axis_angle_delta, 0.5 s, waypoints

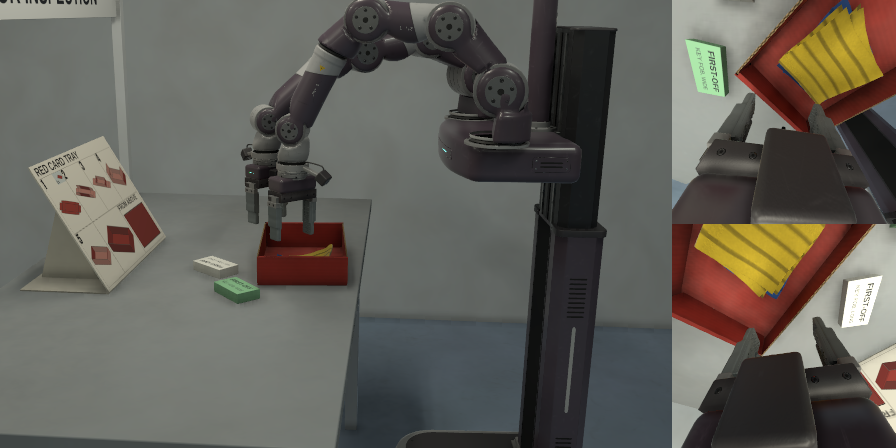R 550 -22 112, 0 -1 -100, 65 76 -1, 78. L 480 126 113, 1 0 -100, -75 -66 -1, 78. Base. Camera 351 1792 580, 2 -97 -26, -100 -2 1

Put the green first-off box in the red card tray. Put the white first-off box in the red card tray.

right position: 0.2 0.1 -0.1; rotation: 0.03 0.13 0.99 0.5
left position: 0.2 0.1 -0.1; rotation: -0.46 0.88 -0.12 0.2
base: 7.0 6.1 0.0
